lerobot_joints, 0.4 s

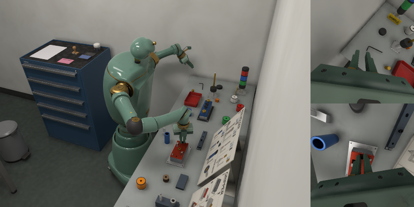R joints 104 53 -98 108 120 -100 151, 496 -253 68, 0 1 -100, 90 43 0, 8. L joints 145 133 -110 140 92 -102 -118, 340 528 151, 59 27 -76, 42 -91 1, 19. Torso joints 232. Base. Camera 789 -1327 1157, -32 74 -59, 93 37 -4
{"right_j1.pos": 104.4, "right_j2.pos": 53.0, "right_j3.pos": -98.2, "right_j4.pos": 108.2, "right_j5.pos": 119.8, "right_j6.pos": -99.6, "right_j7.pos": 150.6, "right_grip.pos": 8, "left_j1.pos": 145.4, "left_j2.pos": 133.3, "left_j3.pos": -109.9, "left_j4.pos": 140.4, "left_j5.pos": 91.6, "left_j6.pos": -102.2, "left_j7.pos": -118.1, "left_grip.pos": 17, "t1.pos": 231.5, "forward.pos": 0.0, "left.pos": 0.0, "turn_left.pos": 0.0}

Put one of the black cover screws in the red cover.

{"right_j1.pos": 104.4, "right_j2.pos": 52.9, "right_j3.pos": -98.6, "right_j4.pos": 108.0, "right_j5.pos": 119.2, "right_j6.pos": -99.2, "right_j7.pos": 153.2, "right_grip.pos": 0, "left_j1.pos": 145.4, "left_j2.pos": 133.1, "left_j3.pos": -110.0, "left_j4.pos": 140.4, "left_j5.pos": 91.6, "left_j6.pos": -102.2, "left_j7.pos": -117.9, "left_grip.pos": 17, "t1.pos": 231.3, "forward.pos": 0.1, "left.pos": 0.2, "turn_left.pos": 0.0}
